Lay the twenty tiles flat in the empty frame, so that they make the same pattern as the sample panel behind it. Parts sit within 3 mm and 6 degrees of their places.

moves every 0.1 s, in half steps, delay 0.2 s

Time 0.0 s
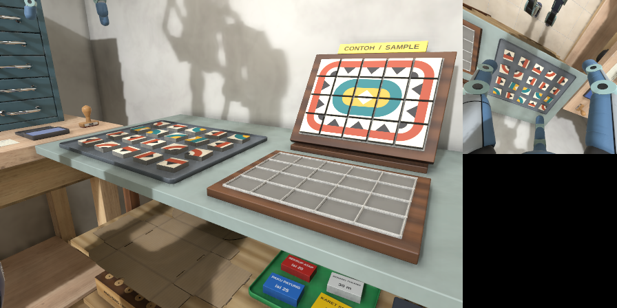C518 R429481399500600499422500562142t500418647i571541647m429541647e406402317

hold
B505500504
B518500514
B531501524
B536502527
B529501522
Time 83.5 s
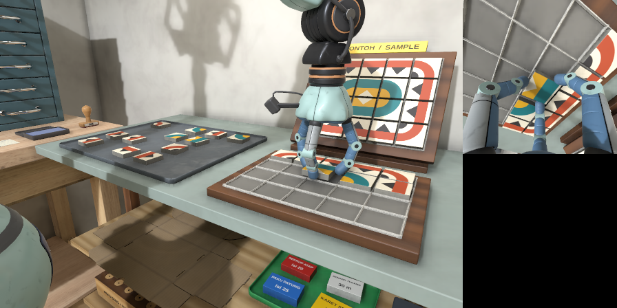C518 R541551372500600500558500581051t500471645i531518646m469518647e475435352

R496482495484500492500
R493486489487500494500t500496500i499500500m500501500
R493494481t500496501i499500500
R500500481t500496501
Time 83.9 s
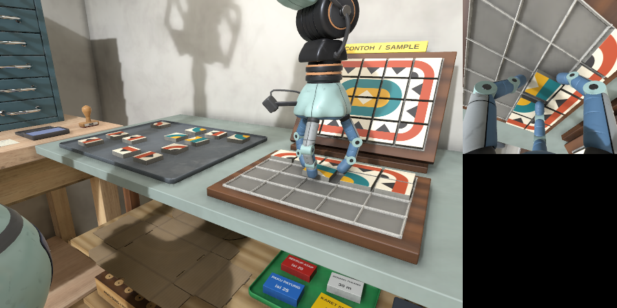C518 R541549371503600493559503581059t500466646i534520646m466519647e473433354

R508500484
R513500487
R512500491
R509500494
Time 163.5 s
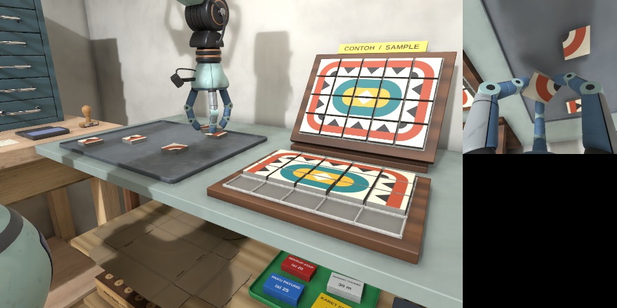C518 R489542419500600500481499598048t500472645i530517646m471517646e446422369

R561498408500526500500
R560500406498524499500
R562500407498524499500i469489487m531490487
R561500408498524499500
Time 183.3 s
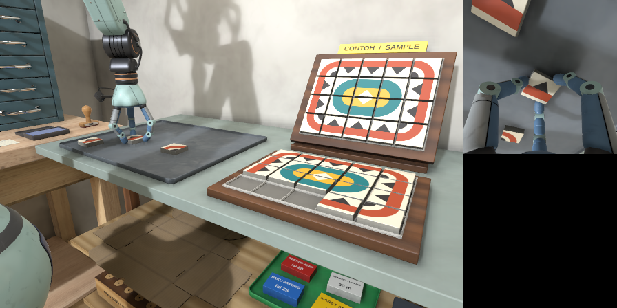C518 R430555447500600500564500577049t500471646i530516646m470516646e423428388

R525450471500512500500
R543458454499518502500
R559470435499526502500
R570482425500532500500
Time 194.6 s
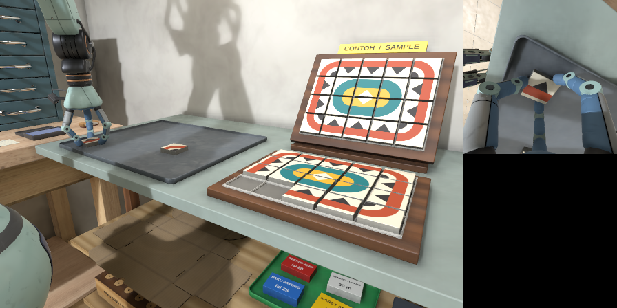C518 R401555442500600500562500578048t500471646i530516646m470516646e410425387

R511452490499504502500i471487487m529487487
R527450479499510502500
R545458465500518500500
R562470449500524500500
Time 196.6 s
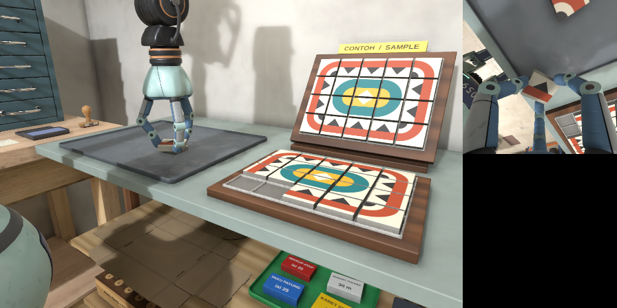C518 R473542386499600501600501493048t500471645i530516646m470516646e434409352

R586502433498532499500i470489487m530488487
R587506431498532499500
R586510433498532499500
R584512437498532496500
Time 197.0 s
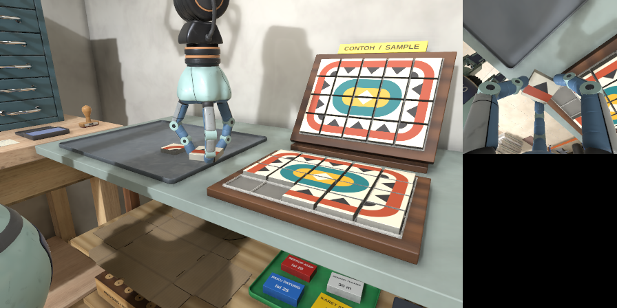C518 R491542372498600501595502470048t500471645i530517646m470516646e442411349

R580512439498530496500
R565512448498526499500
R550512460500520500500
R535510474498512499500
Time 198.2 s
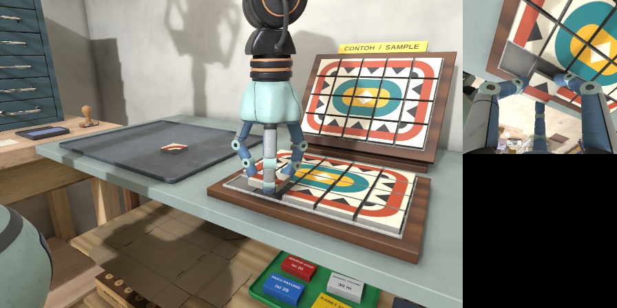C518 R515547354500600501581501441048t500472645i530517646m470517646e459418344

R500516500
R500516500t500512495i477490491m523490491
R500512500t500504499i492497498m508497498
R500508500t500499500i501500500m499501500
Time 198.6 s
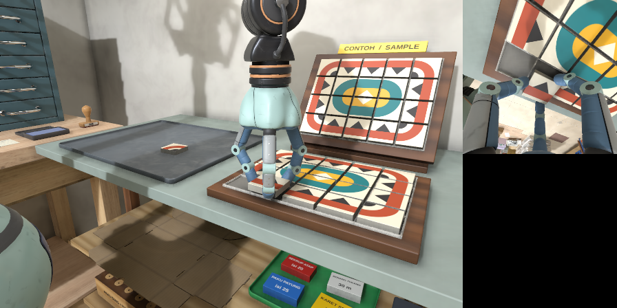C518 R515550354500600500581500441048t500472645i530517646m470517646e460419344

Rt500497500i502501500m498502500
R500498500502502501500t500495500i504502500m496502500
R497490501510500499500t500491500i504503500m496502500
R493482503518500497500t500493501
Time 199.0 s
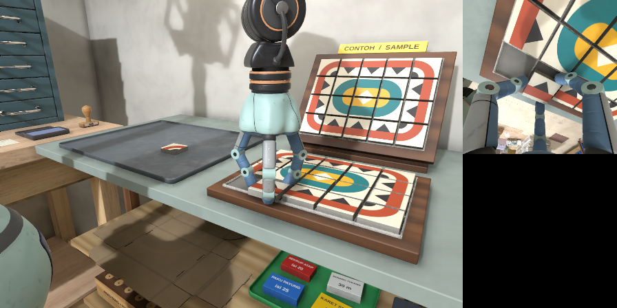C518 R515551354500600500581500441054t500469645i533518646m468519646e461420345

R488486509514500497500i500501500m499500500
R488496516506500499500t500498501i499499500m501500500
R495500520
R505500519
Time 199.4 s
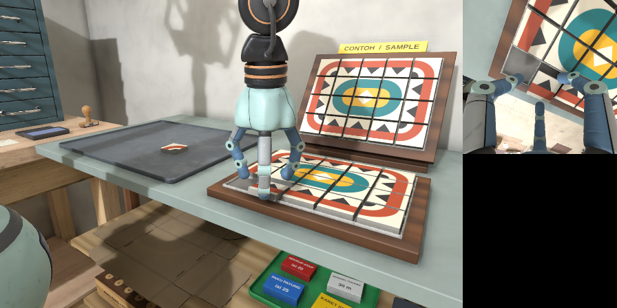C518 R513548355501600509580504441063t500462646i535520646m465520646e459418342

R509500515i499500500
R509500512m501499500
R506500509
R504498505
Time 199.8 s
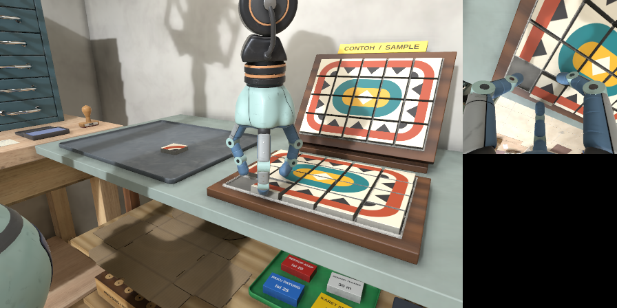C518 R514549359501600509581504441063t500461647i534520646m465520646e459418344

R502492504
R501486503
R500490500
hold
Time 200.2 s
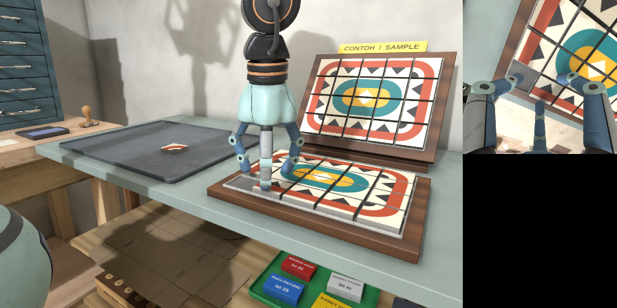C518 R515547360501600509581504441062t500461647i534520646m466519646e459418344

hold
R498492503t500499500i501501500m499501500
R493482512
R479480527
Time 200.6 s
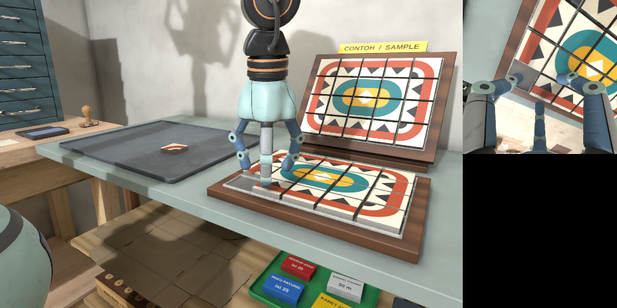C518 R515546360501600509580504441062t500461647i534520646m466519646e458418344

R465484545497498501500t500499500i501500500
R453490560
R443494573497496501500
R437496579497496501500
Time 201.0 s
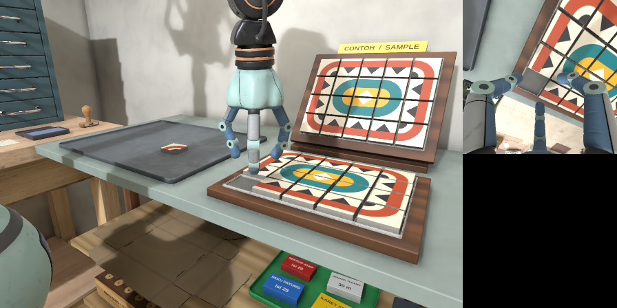C518 R509543367501600508581504441064t500460647i535520646m465520646e453415346

R437498579497498501500
R437500579497498501500
R439500580499496502500
R438500582498496503500
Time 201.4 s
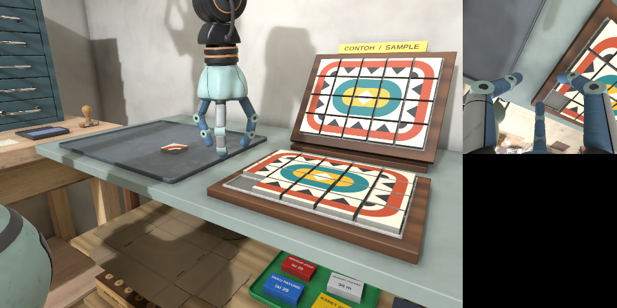C518 R496542384501600505582502443065t500460647i535520646m465520646e446413351

R437502579
R437506579497498501500
R437510579497496501500
R440516578
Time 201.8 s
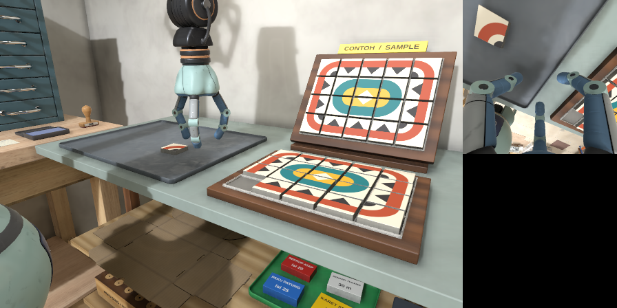C518 R483542399500600503583501445065t500460647i535520646m465520646e441414358

R443518573499498502500
R452520559499498502500
R464518546499498502500
R476516532
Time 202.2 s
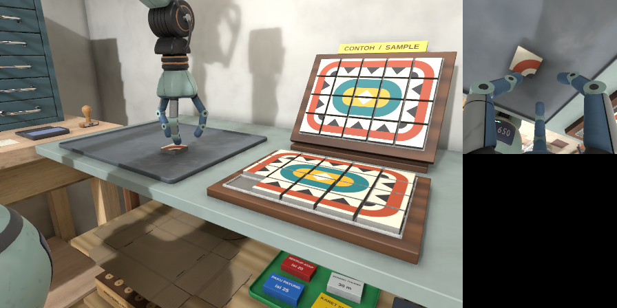C518 R469546417500600500585500447065t500460647i535520646m465520646e438417367

R486512519
R495506509
hold
R500500500500498500500
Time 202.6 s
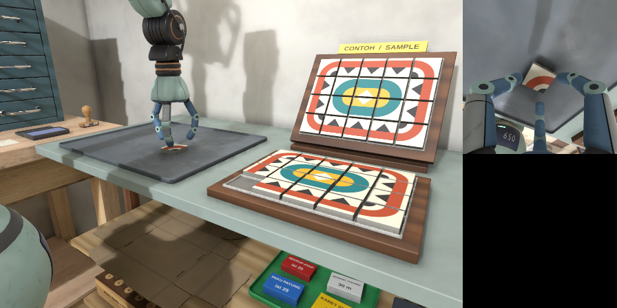C518 R464549423500600500585500447065t500460647i535520646m465520646e437420372

hold
hold
R499510502
R498522503
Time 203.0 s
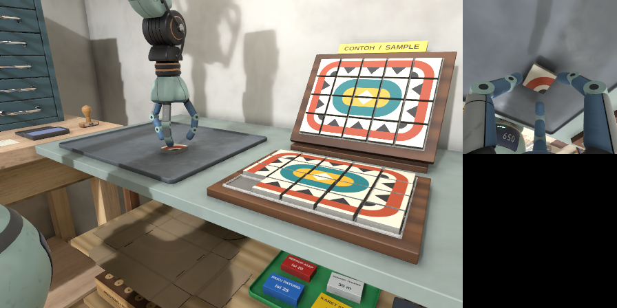C518 R464549423500600500585500448065t500460647i535520646m465520646e437420372

R498526503
R499524502t500506500i495497500m505497500
R500518500t500512500i490494500m510494500
R500512500t500512500i490494500m510494500
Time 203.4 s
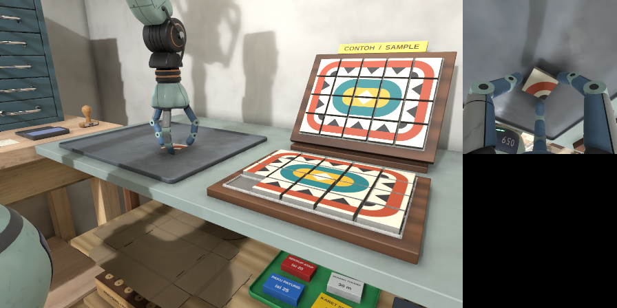C518 R463553423500600500585500448065t500460647i535520646m465520646e438422375

R500506500t500512500i500501500m501500500
Rt500504498i492497497m508496497
Rt500512494i481490492m519490492
Rt500517491i470483486m529484486
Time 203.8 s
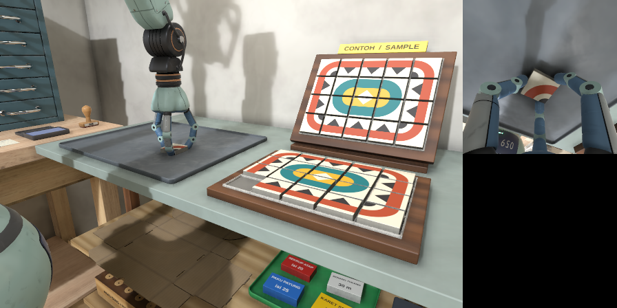C518 R463555423500600500585500448052t500470648i532518647m469518647e439423376

Rt500518492
hold
hold
R499496502i471486487m528487488
R500486500
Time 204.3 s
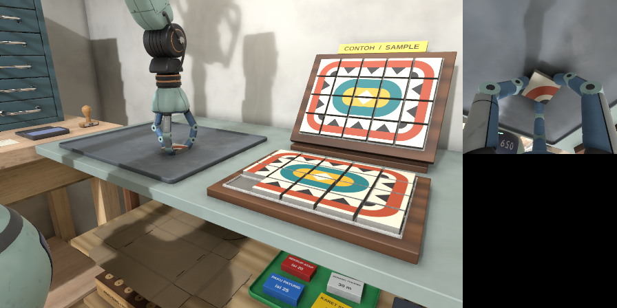C518 R463555423500600500585500448048t500472645i530516646m471516646e439423376

R501468498500498500500
R504454493500494500500
R510450483500488500500
R518458471500480500500
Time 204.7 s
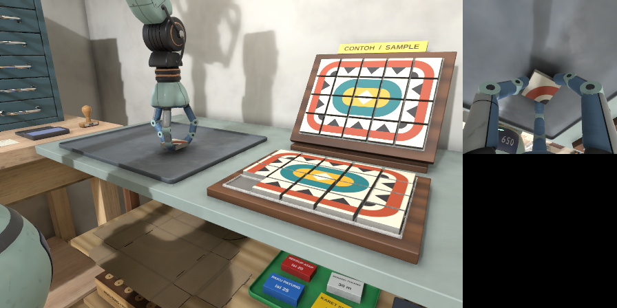C518 R464551423500600500586500449048t500472645i530516646m471516646e438421374

R527470460500472500500i471487487m529488487
R532482452500466500500
R534492448500462500500
R535498447498462499500
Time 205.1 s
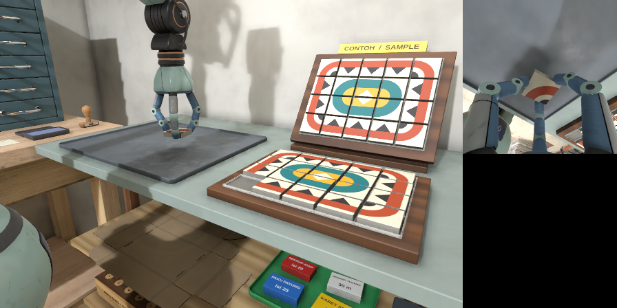C518 R468543416500600500593500464048t500472645i530516646m471516646e436416367

R534500448498462499500
R534500448498462499500
R534500448498462499500
R534500448498462499500t500516494i470488487m529489488
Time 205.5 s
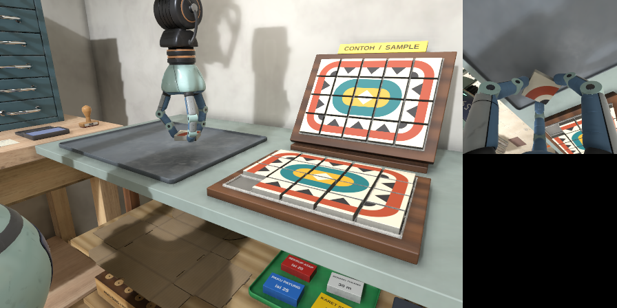C518 R476542405500600500600500492048t500472645i530516646m471516646e438414361

R534500448500462500500
R534498448500462500500
R534498448498462499500
R534500448498462499500i470487487m530489487
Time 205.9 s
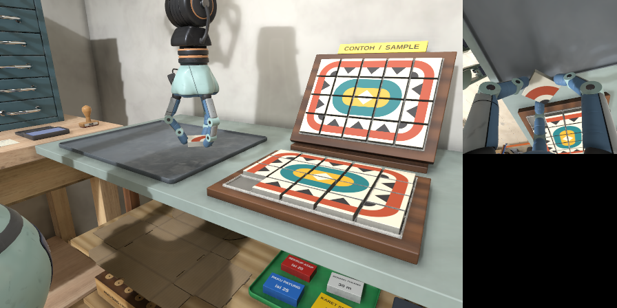C518 R484542394500600501598500521048t500472645i530517646m471516646e440413357

R534502448498462499500
R534504448498462499500
R534506448498462499500
R534508448498462499500
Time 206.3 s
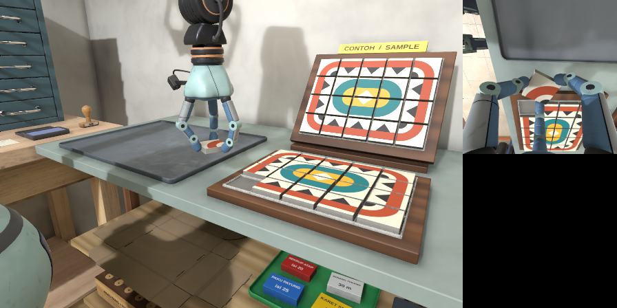C518 R490542384500600500590500544048t500472645i530517646m471517646e443413353

R533510450498462499500t500515494i469488486
R531512453500464500500
R527514460500470500500
R522512469498478499500
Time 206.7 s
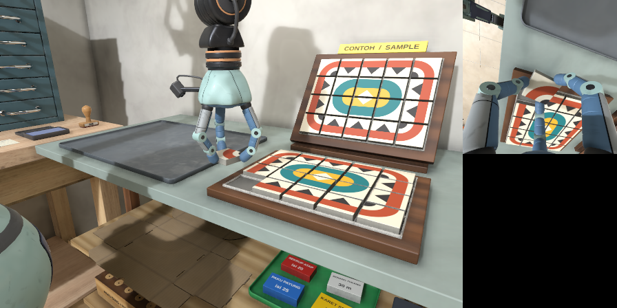C518 R498544373500600500573500568048t500472645i530517646m471517646e447414350

R513508480498486499500
R507506488498492499500i469488487m531489487
R503504495
R501502498500498500500
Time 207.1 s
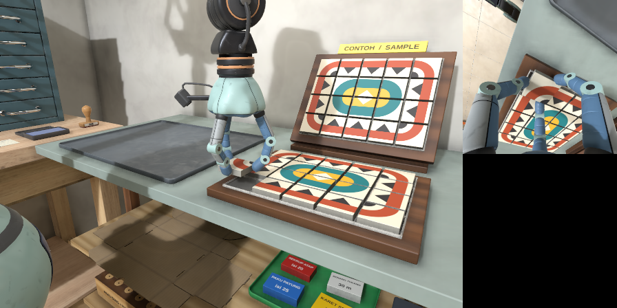C518 R503546366500600500560500580048t500472645i530517646m471517646e452415348

hold
hold
Rt500514495i469488486m531489486
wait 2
R500506500
R500512500
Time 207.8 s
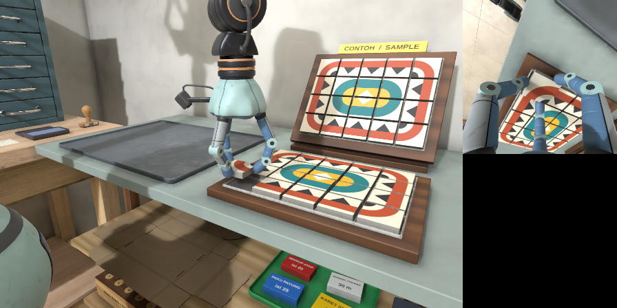C518 R503547365500600500559500581048t500472645i530517646m471517646e452415348

R500516500
R500516500t500510496i476490491m523490491
R498512499t500503499i491497498m509497498
R498508499t500499500i501500500m499501500
